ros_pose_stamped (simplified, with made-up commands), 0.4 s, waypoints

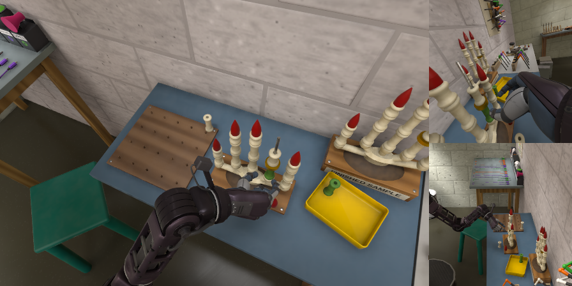R 473 -533 164, 70 -42 -57, -52 -86 -1, 17, tips 12 19 104, 13 60 106, 6 37 62, -8 33 56, -18 33 50. Base. Camera 270 -460 672, 51 4 -86, -6 -100 -8
pose: {position: {x: 0.4734, y: -0.5331, z: 0.1636}, orientation: {x: 0.854, y: -0.239, z: 0.446, w: 0.120}}
gripper: {position: 0.0167}
thumb: {thumb_x: 0.0124, thumb_y: 0.0189, thumb_z: 0.1044}
index: {index_x: 0.0128, index_y: 0.0597, index_z: 0.1056}
middle: {middle_x: 0.0057, middle_y: 0.0366, middle_z: 0.0618}
ring: {ring_x: -0.0085, ring_y: 0.0335, ring_z: 0.0557}
little: {little_x: -0.0181, little_y: 0.0329, little_z: 0.0500}
base: {forward: 0.0000, left: 0.0000, turn_left: 0.000}

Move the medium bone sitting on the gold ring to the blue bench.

pose: {position: {x: 0.5120, y: -0.5587, z: 0.1786}, orientation: {x: 0.853, y: -0.245, z: 0.443, w: 0.127}}
gripper: {position: 0.0165}
thumb: {thumb_x: 0.0123, thumb_y: 0.0190, thumb_z: 0.1044}
index: {index_x: 0.0127, index_y: 0.0595, index_z: 0.1056}
middle: {middle_x: 0.0057, middle_y: 0.0366, middle_z: 0.0619}
ring: {ring_x: -0.0085, ring_y: 0.0335, ring_z: 0.0558}
little: {little_x: -0.0179, little_y: 0.0329, little_z: 0.0501}
base: {forward: -0.0001, left: -0.0001, turn_left: 0.000}
